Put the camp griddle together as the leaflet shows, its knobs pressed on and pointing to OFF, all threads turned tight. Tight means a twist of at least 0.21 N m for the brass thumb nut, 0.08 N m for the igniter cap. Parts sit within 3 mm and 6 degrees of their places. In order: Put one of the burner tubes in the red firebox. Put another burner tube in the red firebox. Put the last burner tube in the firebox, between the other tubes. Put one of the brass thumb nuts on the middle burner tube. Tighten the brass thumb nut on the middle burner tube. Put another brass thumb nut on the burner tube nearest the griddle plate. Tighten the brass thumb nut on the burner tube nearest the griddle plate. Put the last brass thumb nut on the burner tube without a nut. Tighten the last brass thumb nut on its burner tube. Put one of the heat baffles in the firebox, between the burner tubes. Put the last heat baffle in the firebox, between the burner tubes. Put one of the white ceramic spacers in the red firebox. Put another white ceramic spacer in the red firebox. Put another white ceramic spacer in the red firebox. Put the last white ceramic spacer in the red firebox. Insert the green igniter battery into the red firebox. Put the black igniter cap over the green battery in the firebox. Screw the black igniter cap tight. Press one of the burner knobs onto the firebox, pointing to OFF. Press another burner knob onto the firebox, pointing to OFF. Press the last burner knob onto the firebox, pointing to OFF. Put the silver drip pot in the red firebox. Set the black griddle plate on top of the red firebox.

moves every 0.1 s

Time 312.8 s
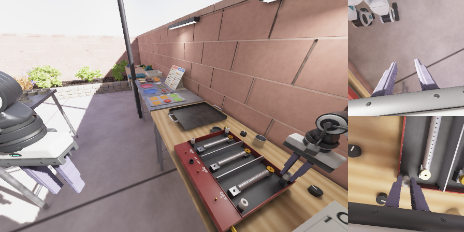C532 R615617319499600501462499592021e634545246 L430584290500600500400500496046e368530248

hold
hold
R500501500500500500514
hold
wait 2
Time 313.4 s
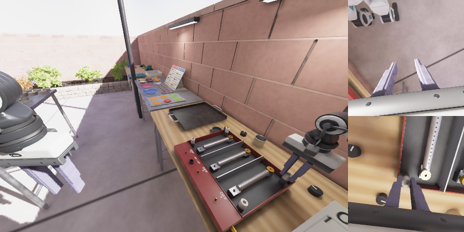C532 R615618319500600501462499592021e635545246 L430584290500600500400500496046e368530248

hold
hold
R500494500
R500483500
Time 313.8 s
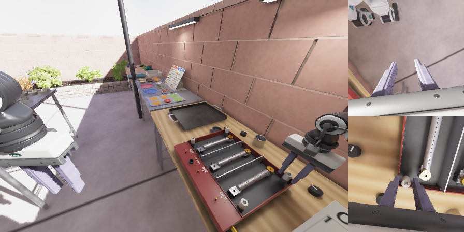C532 R615617319499600500462499592035e634545246 L430584290500600500400500496046e368530248

R501477497
R504480493
R511486482
R520492468
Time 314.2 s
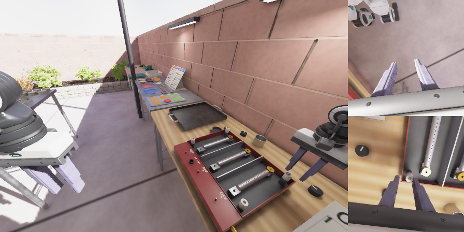C532 R618609315500600501462499592035e636544242 L430584290500600500400500496046e368530248

R526496458500499500497
R529498453
R529498452e501501450
R529499452e498502452
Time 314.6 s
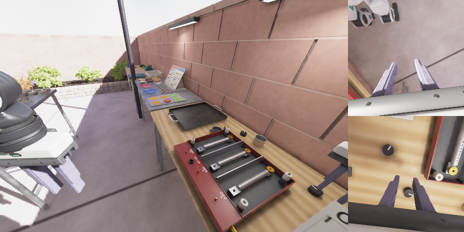C532 R630607296500600502461498592034e637543220 L430583290500600500400500496046e368530248

R529499452e495502454
R529498452499500500500e490502456
R529499451e487503457
R529499452e486503460
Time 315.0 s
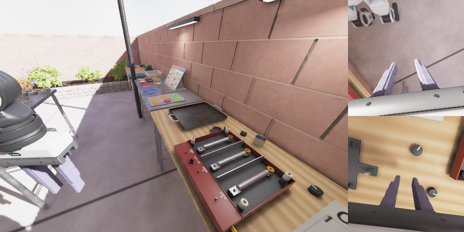C532 R643606274499600501461499592032e633545199 L430584290500600500400500496046e368530248

R530500452e485500464
R530501453e484500467
R525503460499499499500e486502475
R518507470
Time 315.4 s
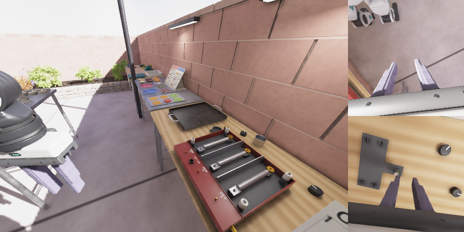C532 R655607255500600501460499592032e627545185 L430584290500600500400500496046e368530248

R511507483
R505504493
hold
hold
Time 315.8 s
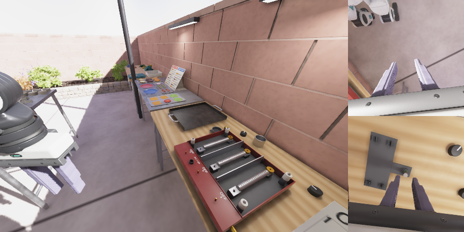C532 R658609250500600500460500592032e625546182 L430584290500600500400500496046e368530248

R500508500
R500518499
R500523499
R500523499e499507499
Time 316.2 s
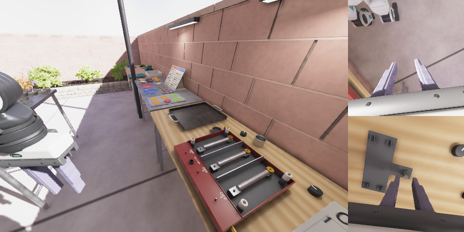C532 R658616250500600500460500592032e625546182 L430584290500600500400500496046e368530248

R500519499e500505500
R500514500e500502500
R499508500
hold
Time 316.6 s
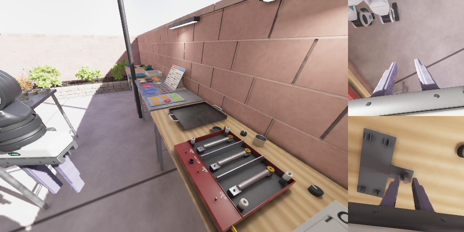C532 R658622249500600500460500592032e625547182 L430583290500600500400500496046e368530248

R500500500
R500499500500500500477
hold
R500500500
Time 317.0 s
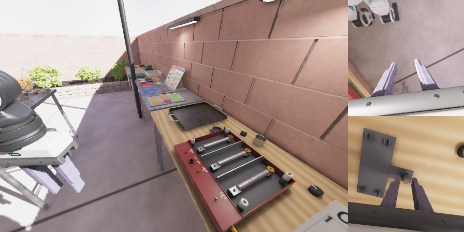C532 R658621249500600500460500592019e625547182 L430583290500600500400500496046e368530248

hold
hold
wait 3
R500488500
R500477501
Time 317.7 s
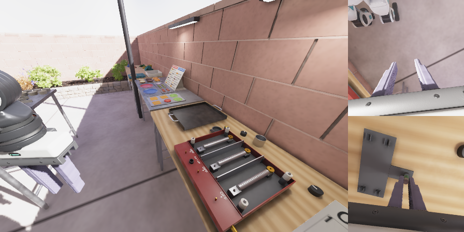C532 R658619250500600500460500592013e625546182 L430583290500600500400500496046e368530248

R495477506
R489483514e505499508
R479489528e509501514
R469492539e513500522
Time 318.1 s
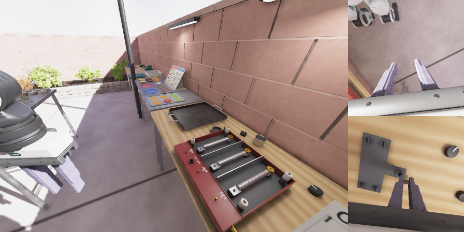C532 R653612256500600500460500592013e627545186 L430583290500600500400500496046e368530248

R462493543e515499528
R460494543e515499532
R458495542e514500535
R456495541
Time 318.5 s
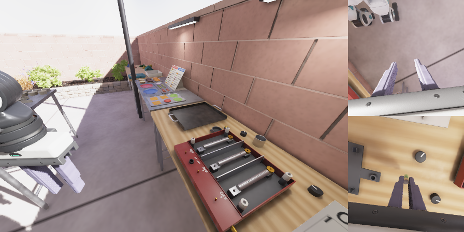C532 R635609275501600500460501592013e634545200 L430584290500600500400500496046e368530248

R455495539
R453495537
R451495535501501501500
R451495534
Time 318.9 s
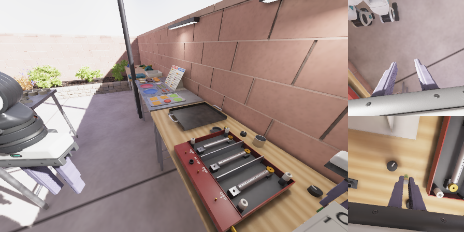C532 R614607291500600500460500592013e637544220 L430584290500600500400500496046e368530248

R450495533
R449495531
R448495530
R448495529
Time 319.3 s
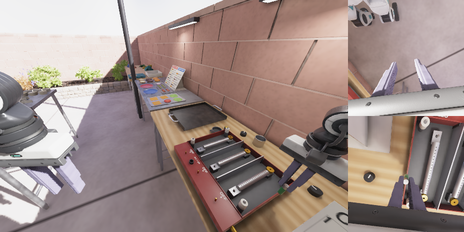C532 R592605305500600500461500592013e635543244 L430584290500600500400500496046e368530248

R448496528e481495553 Le500501500
R447496528
R447495528
R447496527
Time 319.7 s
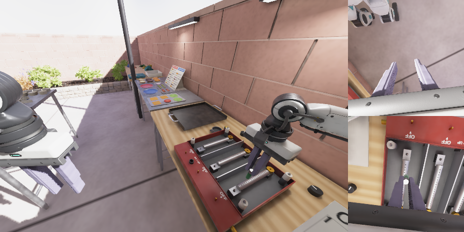C532 R569603317500600500461500592013e625541268 L430584290500600500400500496046e368530248

R446496526
R446496525e461495541
R446497525e458494537
R446498525e454495534
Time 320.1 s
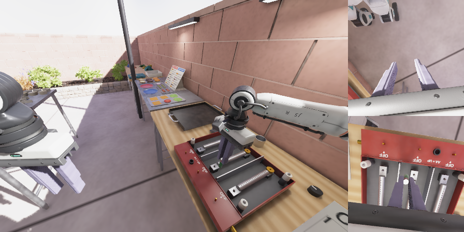C532 R545602328500600500461500592013e607539286 L430584290500600500400500496046e368530248

R446501525
R448503524
R459507519
R473510512
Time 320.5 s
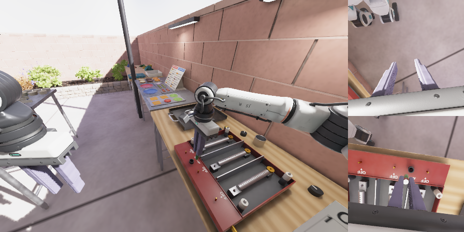C532 R523603338500600500461501592013e586539298 L430584290500600500400500496046e369530248

R488508506
hold
hold
R500500500
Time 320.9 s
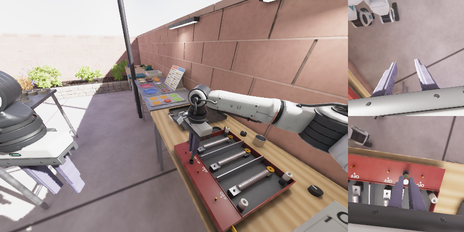C532 R520605339500600500461500592013e583540299 L430583290500600500400500496046e368530248

hold
R500502499
R500504499
R500505499
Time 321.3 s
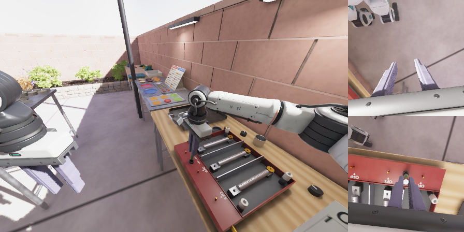C532 R520606339500600500461500592013e583540299 L430584290500600500400500496046e368530248

R500505499
R500506500
R500506500
R500505500
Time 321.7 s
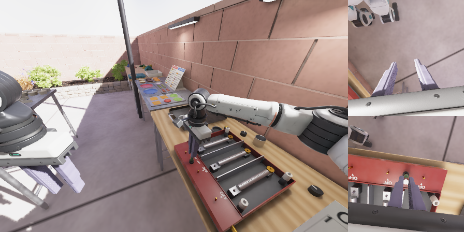C532 R520608339500600500461500592013e583541299 L430584290500600500400500496046e368530248

R500505500
R500506500
R500506500
R500505500
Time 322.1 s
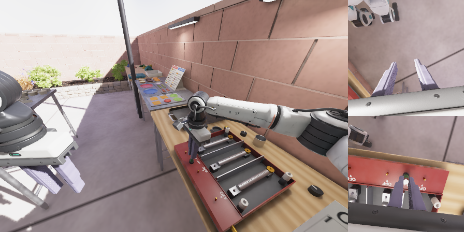C532 R520611339500600500461500592013e583543299 L430584290500600500400500496046e368530248

R500504500
R500505500
R500505500
R500505500
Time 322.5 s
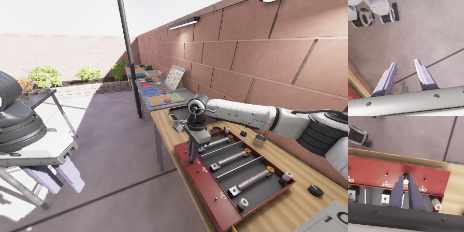C532 R520613339500600500461500592013e583544299 L430584290500600500400500496046e368530248

R500505500
R500506500
R500506500
R500505500
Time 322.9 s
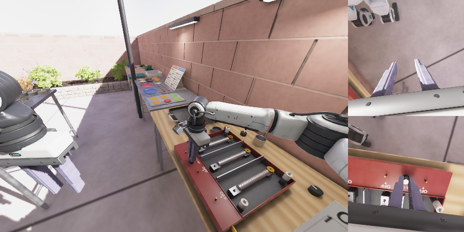C532 R520615339500600500461500592013e583545299 L430584290500600500400500496046e368530248

R500505500
R500505500
R500505500
R500505500
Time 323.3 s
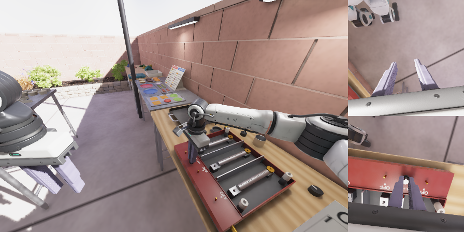C532 R520617339500600500461500592013e583546299 L430584290500600500400500496046e368530248

R500505500
R500503500
R500501500
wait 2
R500501500500501500513
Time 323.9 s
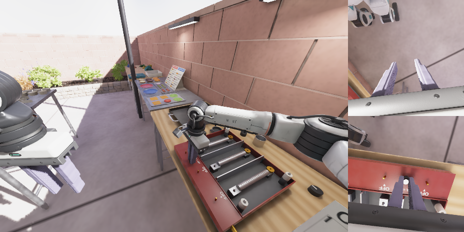C532 R520619339500600500461500592013e583546299 L430584290500600500400500496046e368530248

hold
hold
hold
hold
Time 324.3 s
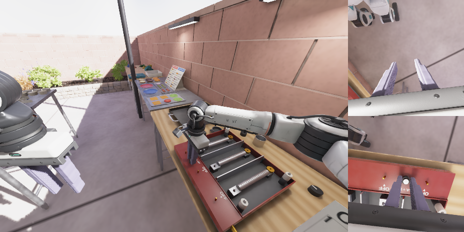C532 R520619339500600501462499592026e583546299 L430584290500600500400500496046e368530248

hold
R500496500500500500522
R500489500
R500485500
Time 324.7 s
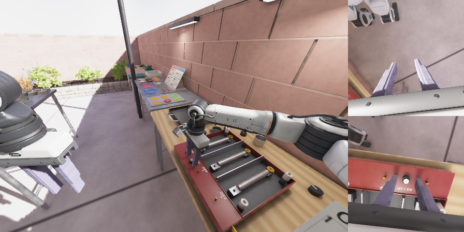C532 R520617339500600500462500592048e583546299 L430584290500600500400500496046e368530248

R500485500
R500489500
R500495500
hold
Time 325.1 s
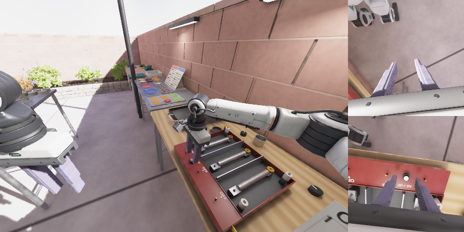C532 R520612339500600500462500592048e583543299 L430584290500600500400500496046e368530248

hold
B502500504
B507500514
B515500528
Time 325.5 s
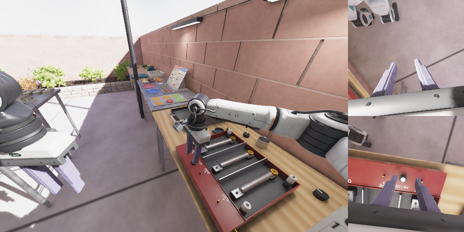C532 R520612339500600501462499592048e584544297 L430583290500600500400500496046e369530249

R498501501 B522501542
L499501501 B528502553
R498500501500499500500 B533502562
L499500499 B536502569
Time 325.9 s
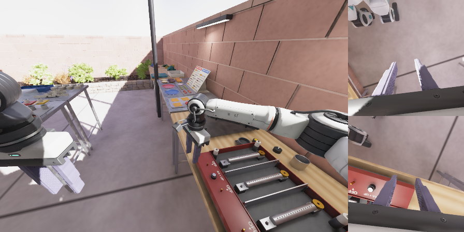C532 R519612339500600500461499592048e585544295 L429584290500600500400500496046e369530250

B537502572
L499500500 B536502571
B534502567
B531502560
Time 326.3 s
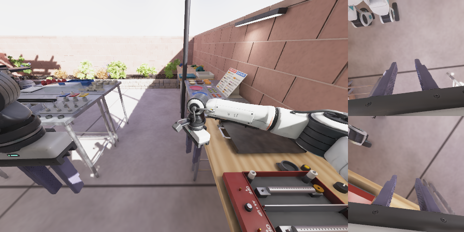C532 R519612339500600500461500592048e585543295 L429583289500600500400500496046e369530249

B527502550
B520501539
R501500499 L501500500 B513500525
B505500511
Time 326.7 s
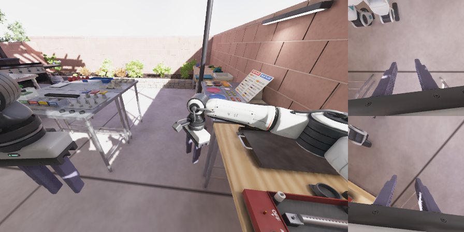C532 R519612339500600500461500592048e583543298 L430584290500600500400500496046e369530248

R502499499 L502499500
hold
hold
hold
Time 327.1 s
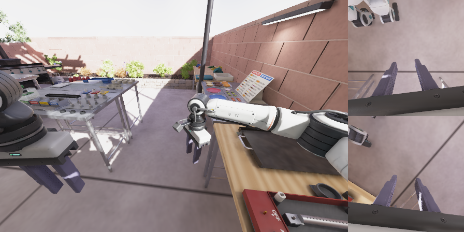C532 R520612339500600501461499592048e583543299 L430583290500600500400500496046e369530248

R513497498
R528495495
R543496493
R554499491
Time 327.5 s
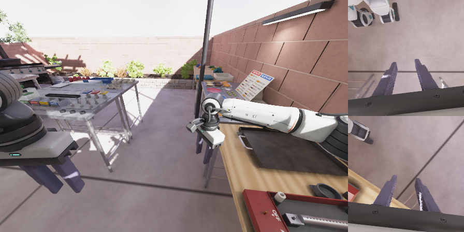C532 R534611337499600501461499592048e593543295 L430583290500600500400500496046e369530248

R559501490
R560502489
R559502488
R559503487
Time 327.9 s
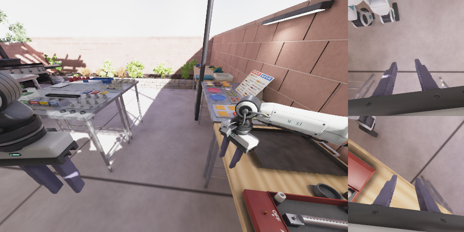C532 R560611332499600501461499592048e613544281 L430583290500600500400500496046e368530248

R559503487
R559503488
R559503488499499499500
R559503487
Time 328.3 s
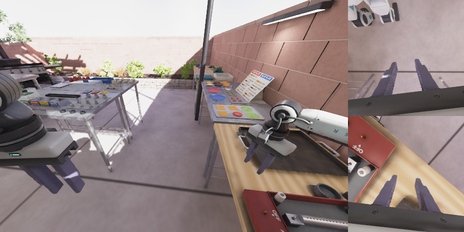C532 R586613326499600500460499592048e626545265 L430583290500600500400500496046e368530248

R559503486
R558503486
R558503486
R559503487
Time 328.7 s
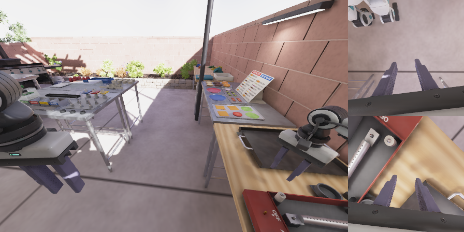C532 R612614320499600500460500592048e633545250 L430583290500600500400500496046e368530248

R559503487
R559503487
R559503488
R559503488
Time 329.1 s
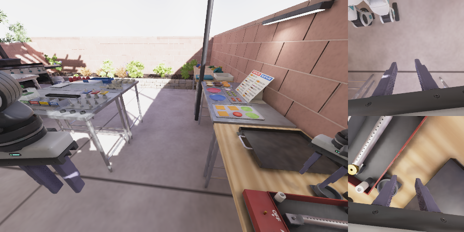C532 R638615315499600500460500592048e636545241 L430583290500600500400500496046e368530248

R559503488
R558503489500499499500
R559505490
R557506491e498499512
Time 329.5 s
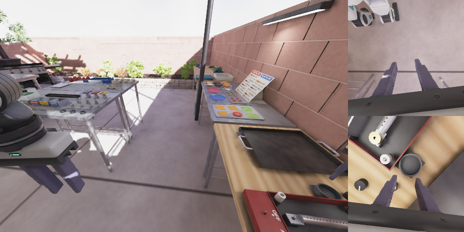C532 R664617310499600500459500591048e636545240 L430584290500600500400500496046e368530248

R545508494e498500515
R531509496e497501514
R516506499
hold
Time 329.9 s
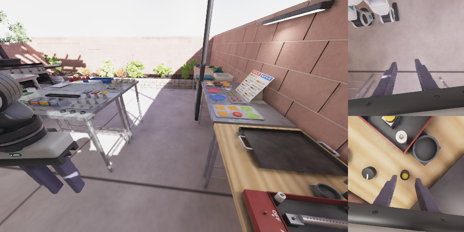C532 R676620308499600500459500591048e635545246 L430584290500600500400500496046e368530248

R500500500
hold
hold
hold
R500509499
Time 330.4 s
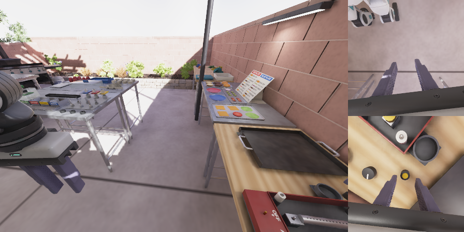C532 R676620308500600500459500591048e635545246 L430584290500600500400500496046e368530248

R500518498
R500523498
R500523500
R500519500
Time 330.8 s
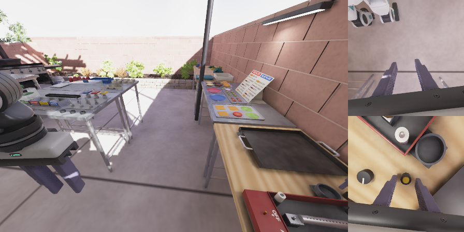C532 R676629308500600500459500591048e634547247 L430584290500600500400500496046e368530248

R500514500
R500508500
hold
hold
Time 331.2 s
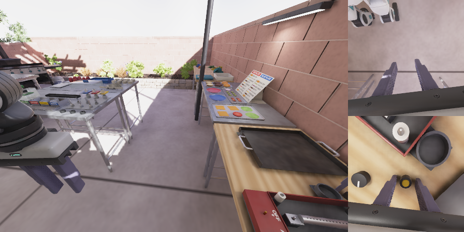C532 R676633308500600500459500591048e634549247 L430584290500600500400500496046e368530248

R500499500501500500475
hold
hold
hold
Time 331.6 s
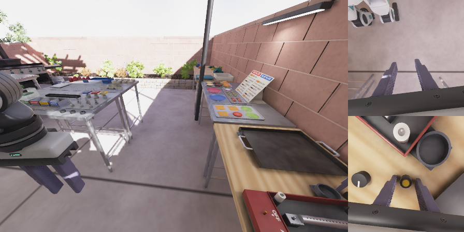C532 R676633308500600501459499591048e634548247 L430584290500600500400500496046e368530248

hold
hold
hold
hold
R496488501
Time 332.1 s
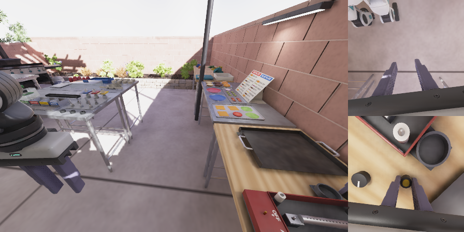C532 R676633308500600501459499591029e634548247 L430584290500600500400500496046e368530248

R488477503
R473472505
R458472508
R450474510
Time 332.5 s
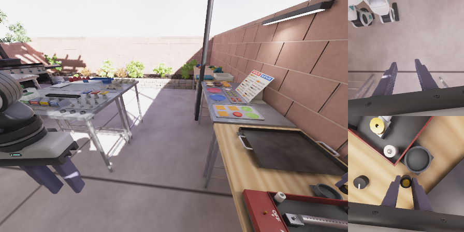C532 R664622310501600501459499591029e636545240 L430584290500600500400500496046e368530248

R448476510
R447477510499501501500
R447477511
R447477511
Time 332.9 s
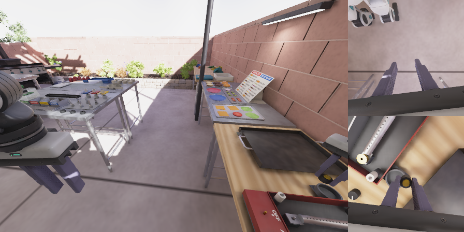C532 R641611314501600501460500592029e636544239 L430584290500600500400500496046e368530248

R450478510
R459482508
R470487506
R484494503
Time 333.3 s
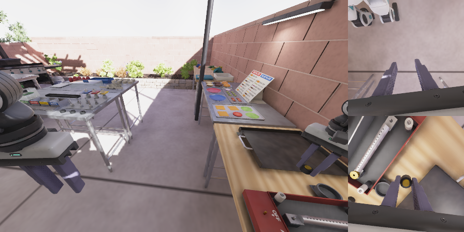C532 R623603318501600500460500592029e635543244 L430584290500600500400500496046e369530248

hold
R500500500
hold
hold
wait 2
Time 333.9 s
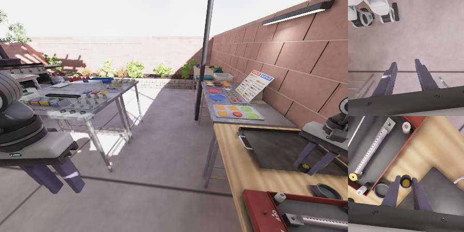C532 R622603318500600500460500592029e635543244 L430584290500600500400500496046e368530248

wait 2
B498500496
B492500486
B485500472
R502500497 L501499499 B477501457
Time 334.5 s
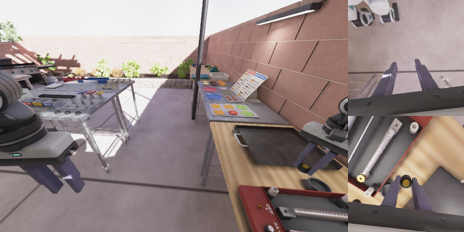C532 R622603318500600500460500592029e635543244 L430584290500600500400500496046e369530248

B471502445
B466502437
R500499499 L501500500 B463502431
L501500500 B462502429
